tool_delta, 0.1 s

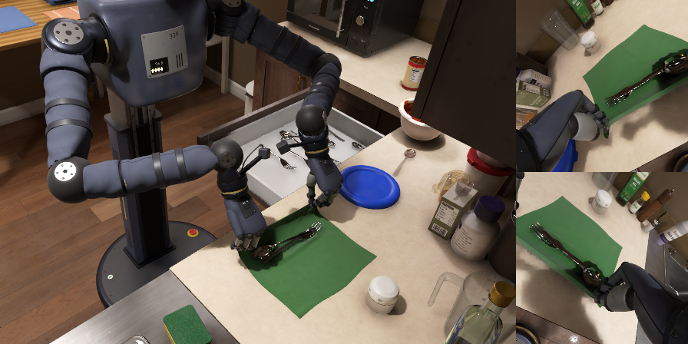R 27 786 712, -13 98 15, 65 20 -73, 0, tips 14 40 125, 23 49 125, 4 50 125, -12 47 122, -27 49 109. L 197 785 851, -13 98 15, -65 -20 74, 0, tips 13 -41 125, 19 -53 126, 3 -51 125, -13 -47 121, -28 -49 109. Base. Camera 1741, 4 63 77, 100 -7 0

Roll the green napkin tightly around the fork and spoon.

R497520498515500500500t502520492i497489495m500495497r500500500l500500500 L500475494485500500500t503482493i501514495m501506497r500500500l500500500 B500500500
